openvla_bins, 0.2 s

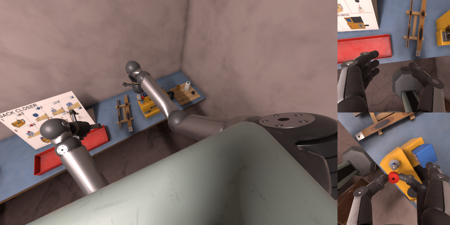R -184 -106 779, -1 51 86, 0 -86 51, 20, tips 0 -20 144, 23 78 145, 0 17 146, -23 77 145. L -435 94 632, -13 15 98, 94 -28 17, 68, tips 0 44 145, 23 -42 147, 0 -42 147, -23 -42 147. Base. Camera 842, 0 -52 -85

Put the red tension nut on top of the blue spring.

125 128 129 128 128 128 10 128 128 128 128 128 128 128 128 128 128 128 128 128 128 128 128 128 128 139 128 128 128 128 128 128 128 128 128 128 128 128 128 128 128
